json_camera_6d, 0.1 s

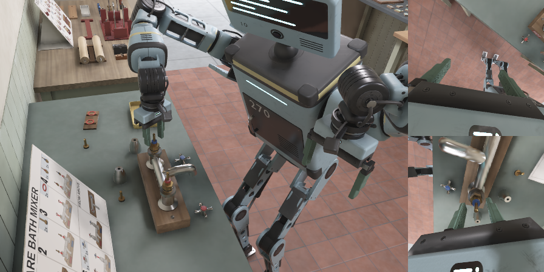R -159 6 1109, -5 78 62, -67 43 -61, 45. L 267 83 742, -5 79 62, -62 -51 60, 110. Base. Camera 850, 5 -79 -62
{"right": {"position": [-0.159, 0.006, 1.109], "rotation": [0.743, 0.445, -0.501, -0.668, 0.433, -0.606], "gripper": 0.045}, "left": {"position": [0.267, 0.083, 0.742], "rotation": [-0.785, 0.348, -0.512, -0.617, -0.511, 0.599], "gripper": 0.110}, "base": [0.000, 0.000, 0.000]}

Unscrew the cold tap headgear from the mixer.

{"right": {"position": [-0.160, 0.021, 1.120], "rotation": [0.743, 0.445, -0.500, -0.667, 0.432, -0.607], "gripper": 0.045}, "left": {"position": [0.267, 0.083, 0.741], "rotation": [-0.785, 0.347, -0.512, -0.617, -0.511, 0.599], "gripper": 0.110}, "base": [0.000, 0.000, 0.000]}
